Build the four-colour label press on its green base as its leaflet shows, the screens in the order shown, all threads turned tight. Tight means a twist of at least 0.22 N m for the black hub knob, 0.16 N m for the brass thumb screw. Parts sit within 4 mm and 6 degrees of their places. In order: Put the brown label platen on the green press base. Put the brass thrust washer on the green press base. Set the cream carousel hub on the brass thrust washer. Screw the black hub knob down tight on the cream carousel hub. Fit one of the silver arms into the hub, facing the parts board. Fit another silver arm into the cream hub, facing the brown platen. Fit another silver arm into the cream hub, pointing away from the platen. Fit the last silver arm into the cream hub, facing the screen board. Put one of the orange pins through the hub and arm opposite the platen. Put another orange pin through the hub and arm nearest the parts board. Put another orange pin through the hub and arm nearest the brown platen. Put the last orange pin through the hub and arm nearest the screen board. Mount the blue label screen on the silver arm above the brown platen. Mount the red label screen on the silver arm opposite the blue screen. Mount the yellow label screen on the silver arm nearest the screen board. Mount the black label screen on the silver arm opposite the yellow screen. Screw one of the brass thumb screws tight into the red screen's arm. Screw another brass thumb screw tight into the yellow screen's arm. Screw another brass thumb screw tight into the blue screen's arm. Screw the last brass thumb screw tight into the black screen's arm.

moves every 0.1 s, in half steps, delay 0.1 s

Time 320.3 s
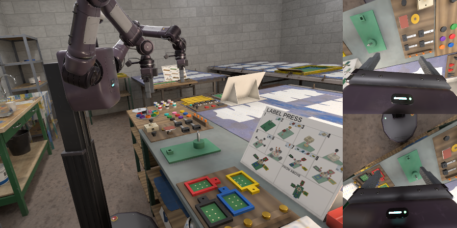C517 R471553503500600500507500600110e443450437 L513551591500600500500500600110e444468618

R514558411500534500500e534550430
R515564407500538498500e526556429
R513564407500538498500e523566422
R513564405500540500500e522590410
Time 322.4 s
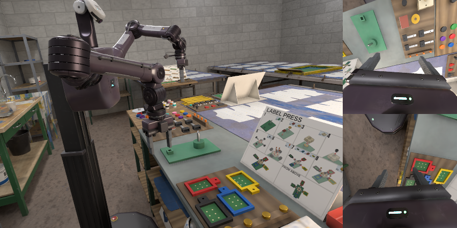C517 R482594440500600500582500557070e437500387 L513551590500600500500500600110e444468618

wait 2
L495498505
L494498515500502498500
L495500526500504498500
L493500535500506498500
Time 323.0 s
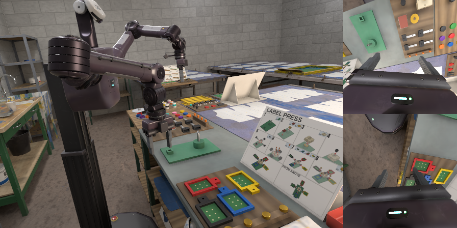C517 R482594440500600500582500557070e437500387 L513551592500600500501500600110e443468619

L490500545503506496500e481498509
L485502552503508496500e474498511
L480504558501510496500e472502516
L477506564501512496500e467506520
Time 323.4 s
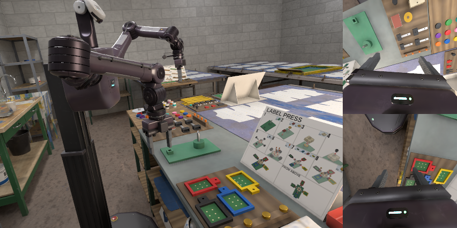C517 R482594440500600500582500557070e437500387 L510551602503600501507499600110e438468622

L473510567501514496500e465510522
L469518568498516498500e463514523
L465524566498520498500e462518525
R498498500 L459532561498522498500e460522527
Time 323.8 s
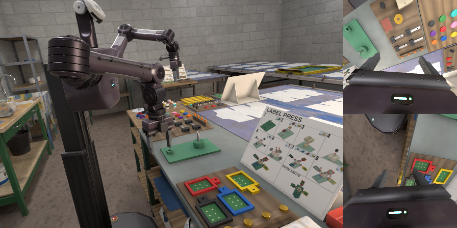C517 R482594440500600500582500557070e437500387 L505555617505600499519500598110e428471627

L454540554496524497500e458528527
L453548546494526497500
L453554536494530497500
L454560526494534497500
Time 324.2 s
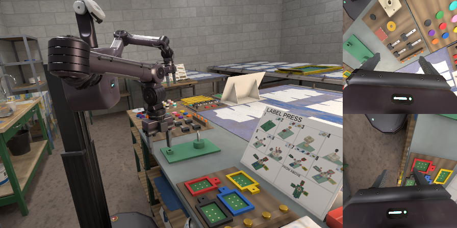C517 R482593440500600500582500557070e437500387 L495565629507600494538503592110e418478634

L455564516495536495500e468552526
L461564507495540495500e470558526
L466564497497542496500e479558521
L470566486497544496500e485558518
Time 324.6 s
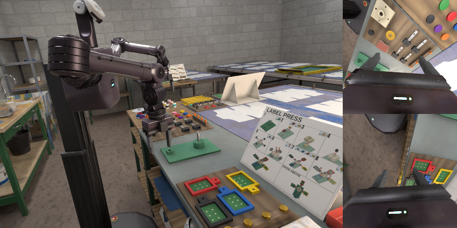C517 R482593440500600500582500557070e437500387 L487579632507599487563505577110e410488639

L475566472497548494500e490560517
L481564463499552494500e500562514
L488562454499554494500e506562513
L491558448499556494500e515558510
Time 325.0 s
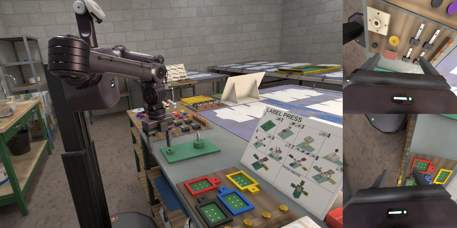C517 R482594440500600500582500557070e437500388 L482594626506598482588503548110e407501643

L496552443499560492500e521550507
L500548441499562492500e531546506
L502542442501562492500e536542501
L504534444503562490500
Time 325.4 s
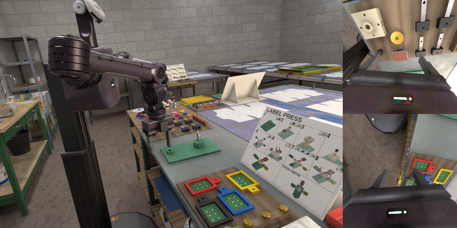C517 R482593440500600500582500557070e437500388 L482606613502598479600498503110e412512644

L501530448505562491500
L502524452505560493500e541530497
L504520458507558493500e543522496
L507514467509556491500e543508496
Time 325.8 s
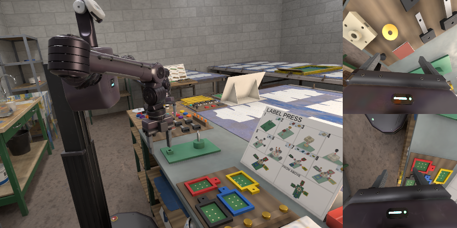C517 R482593440500600500582500557070e437500388 L483613602499598482590493457110e419519644

L503512474509552493500e539500495
L503508478509548493500e535496495
L502506484509546495500e535496493
L503504490511540495500e533496492
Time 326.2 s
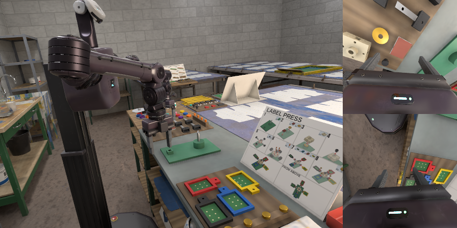C517 R482594440500600500582500557070e437500387 L484615597499599490565493424110e427519642

L503504492508534497500e529498492
L503502494508530497500e527492494
L502500498506526497500
L502498500506520497500
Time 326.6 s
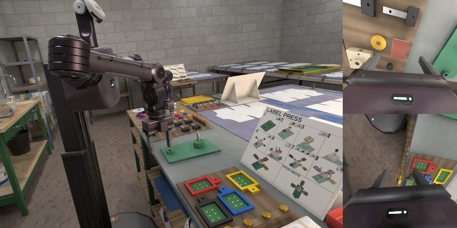C517 R482594440500600500582500557070e437500387 L486616595499600497543498410110e433518641

L498498500504514499500
L500498500502510500500
hold
hold
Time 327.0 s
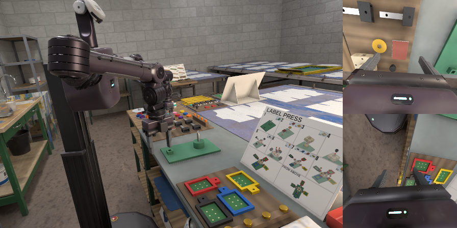C517 R482593440500600500582500557070e437500387 L486616596500600500533500406110e435518640

hold
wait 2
L496498499
L494498499
hold
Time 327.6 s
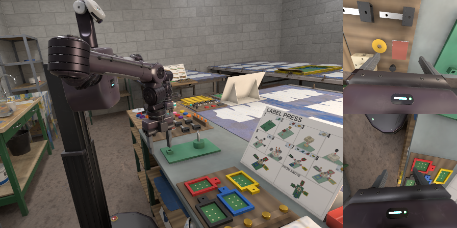C517 R482594440500600500582500557070e437500387 L486616595500600500534500406110e435518640

hold
hold
L498508498502500498466
L496518497
L496522499
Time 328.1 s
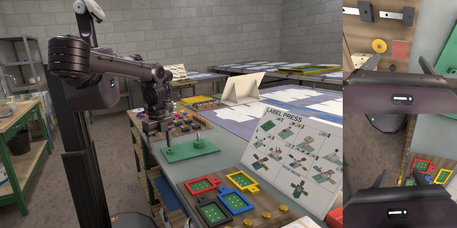C517 R482593440500600500582500557070e437500387 L486617595500600500534500406110e435518640

L498524502
L498526500e517498494
L498526500e515498496
L498524500e508508497
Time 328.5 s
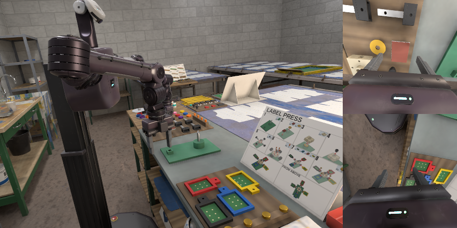C517 R482593440500600500582500557070e437500387 L485623595500600501534501406088e437519639

L496526499e511510495
L498524500
L500522500
L498518500
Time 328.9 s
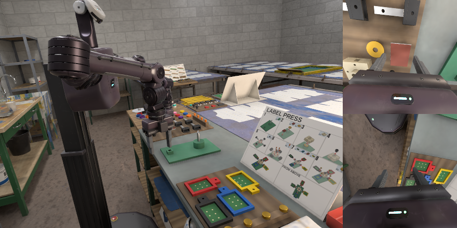C517 R482593440500600500582500557070e437500387 L485628595500600501534500406076e439520639

L498514500
L498510500
L498506500
hold
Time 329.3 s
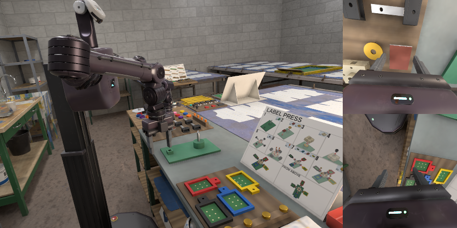C517 R482594440500600500582500557070e437500387 L485632595500600501534500406076e441522638

L496500499
L496500499500502500471
hold
hold
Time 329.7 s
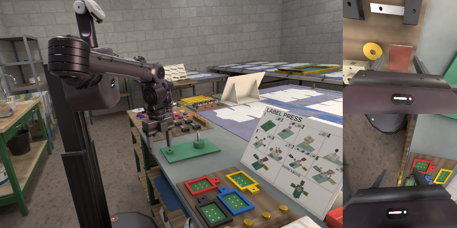C517 R482594440500600500582500557070e437500387 L485633595500600501533500406076e441522638

hold
hold
hold
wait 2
L500484500
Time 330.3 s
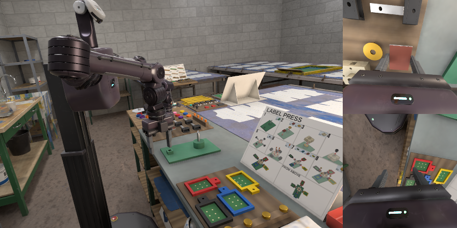C517 R482594440500600500582500557070e437500387 L485633595500600500533500406057e441522638

L498466500
L498446500
L499434496
L498450473
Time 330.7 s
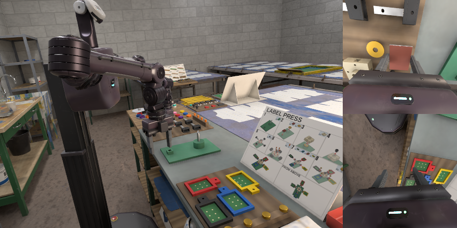C517 R482594440500600500582500557070e437500387 L485624595500600500533500406057e437519640

L499476445
L501496415
L501504391500502500500e589506453
L498508381
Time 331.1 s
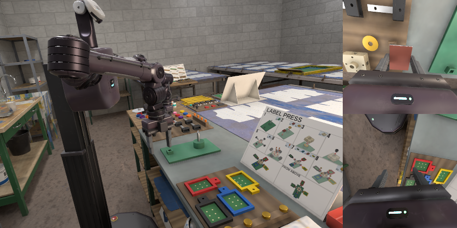C517 R482593440500600500582500557070e437500387 L485619584500600501533500406057e444520636

L500508381
L498510381500502500500
L498510381
L498510381
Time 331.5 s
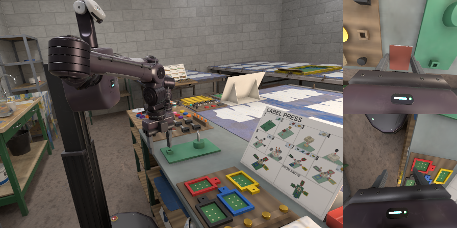C517 R482594440500600500582500557070e437500387 L486622554500600501531501405057e469525616

L498508383498502500500e563522395
L499506389498504500500e552512396
L499504401e544494399
L499500431e528488425
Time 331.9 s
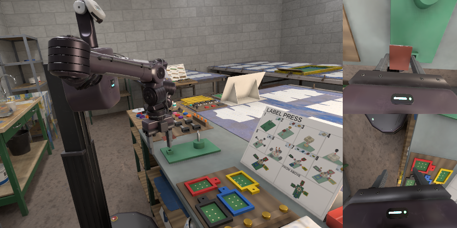C517 R482594440500600500582500557070e437500387 L486624532500600501530501405057e479528599

L497498459
L498498484
hold
hold
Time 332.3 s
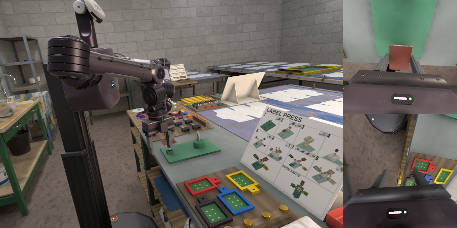C517 R482594440500600500582500557070e437500387 L486625520500600501530501405057e483527588

hold
L498502502
L496504501
L497508504
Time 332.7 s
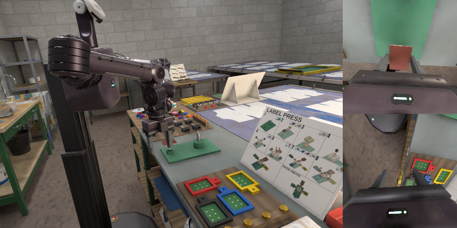C517 R482594440500600500582500557070e437500387 L486625521500600501530500405057e483527588

L497512504
L497518504
L498522502
L500520502
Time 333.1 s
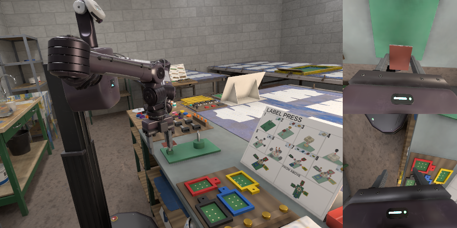C517 R482594440500600500582500557070e437500387 L486629521500600501530501405057e483529587

L498514502
L498506502
L498502502
hold
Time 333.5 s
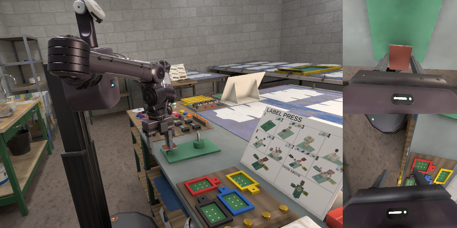C517 R482594440500600500582500557070e437500387 L486631521500600501530501405057e483530587

hold
L498502502500500500515
hold
hold
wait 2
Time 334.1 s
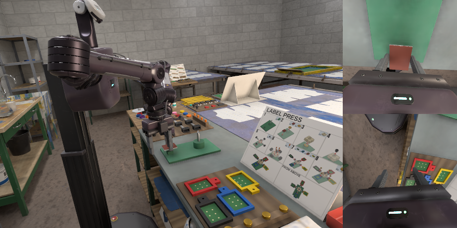C517 R482594440500600500582500557070e437500387 L486631521500600501530501405065e483530587

hold
L498492502
L498478502
L499458508
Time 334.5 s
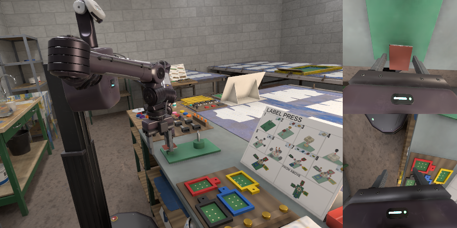C517 R482594440500600500582500557070e437500387 L486631521500600501530501404072e483530587

L497440520
L494440548
L491458585
L489478612500500500504
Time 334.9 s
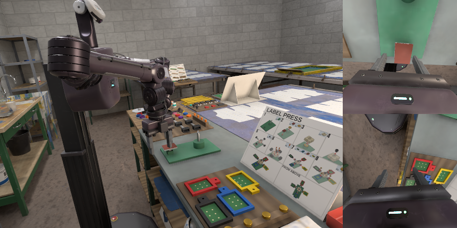C517 R482594440500600500582500557070e437500387 L485619528501600501530500404072e480523599

L490494620e444480603
L488506619e434484598
L488512617e425488591
L488516617
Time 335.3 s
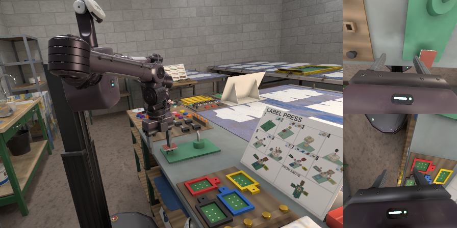C517 R482594440500600500582500557070e436500387 L483618554501600500530500405076e465519622

L490520616
L490524618
L490524618
L488524615
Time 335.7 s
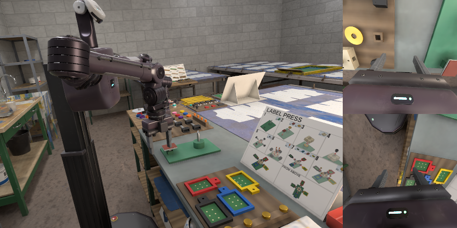C517 R482594440500600500582500557070e436500387 L481623580500600500530500404076e444519637

L488526615
L489528610
L491526600
L493520582
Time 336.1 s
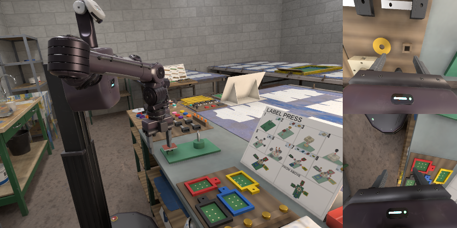C517 R482593440500600500582500557070e437500387 L479628602500600500530500405076e431519642

L495512554
L496504528
L497500510
hold
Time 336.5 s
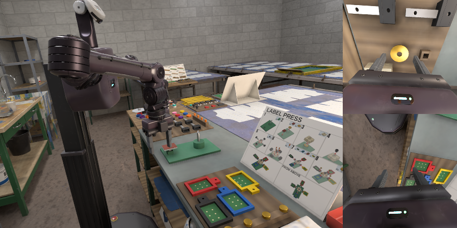C517 R482593440500600500582500557070e437500387 L478632616500600500530500404076e424519643

hold
hold
L498510498
L497520496
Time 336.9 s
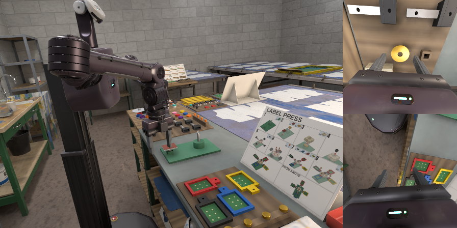C517 R482593440500600500582500557070e437500387 L478632616501600500530500405076e424519643

L497526496
L498524498e525500495
L498520500
L500512500500498500500
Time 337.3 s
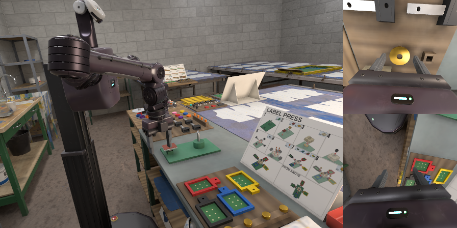C517 R482593440500600500582500557070e437500387 L478638615500600500530500404076e428520642

L496506499
hold
hold
L498500500500500500473
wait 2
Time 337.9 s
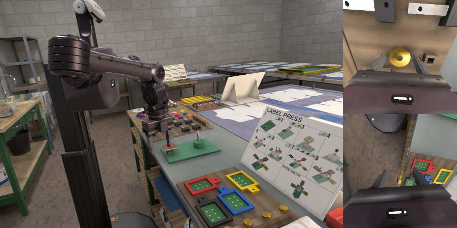C517 R482593440500600500582500557070e437500387 L478639615500600500530500405076e429520642

hold
hold
hold
hold
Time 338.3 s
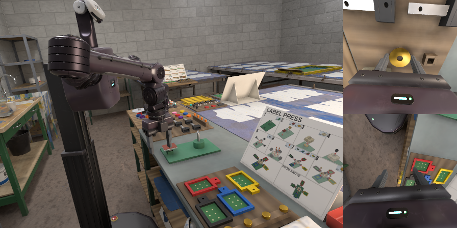C517 R482593440500600500582500557070e437500387 L478639615500600500530500405059e430520642

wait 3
L499484496
L503468490
L514450474
L526438453
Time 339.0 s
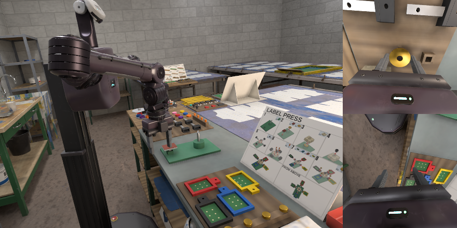C517 R482593440500600500582500557070e437500387 L478636614500600500530500405059e428519642

L539438433
L547444418
L553452408
L555460406e590490462
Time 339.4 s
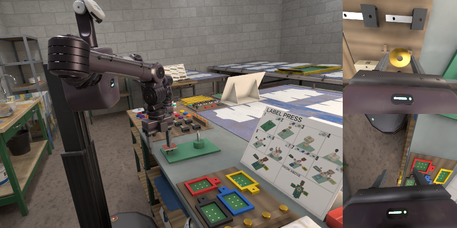C517 R482593440500600500582500557070e437500388 L487623601500600500530500405059e436518640

L555466406e593490450
L555470405e590490444
L555476403e588494433
L555478405e582496428
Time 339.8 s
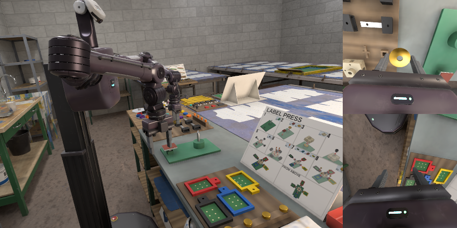C517 R482594440500600500582500557070e437500387 L502615577500600501531501405059e461515626

L555482405
L557486403
L557492403
L555496405
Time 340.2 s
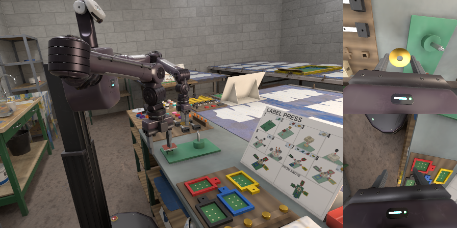C517 R482594440500600500582500557070e437500387 L513612558499600501531501405059e473515612

L550500412498500498500
L544504425
L531504448
L518502468
